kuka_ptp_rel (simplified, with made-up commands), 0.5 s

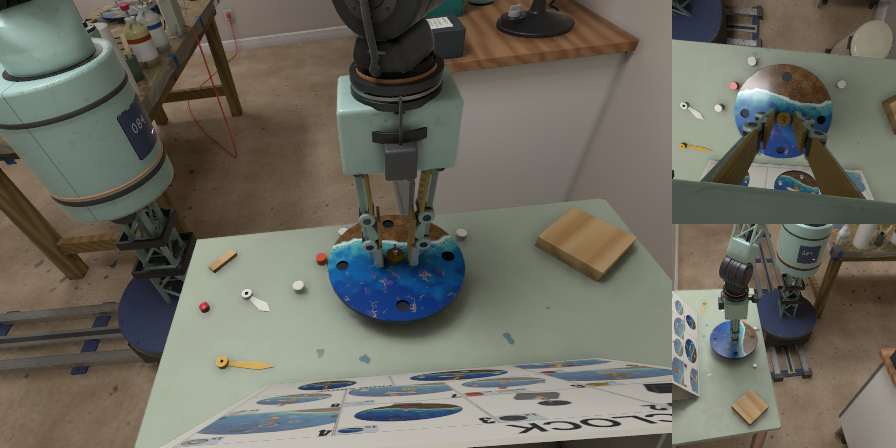R joints 36 50 99 0 31 57, 684 -478 77, 0 0 -100, 100 -5 0, 36. Torso joints 231. Camera 631 -841 493, -5 71 -70, 99 -3 -11

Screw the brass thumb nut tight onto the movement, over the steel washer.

PTP_REL {A1 -0.01, A2 -0.05, A3 0.09, A4 0.11, A5 -0.05, A6 -43.98}
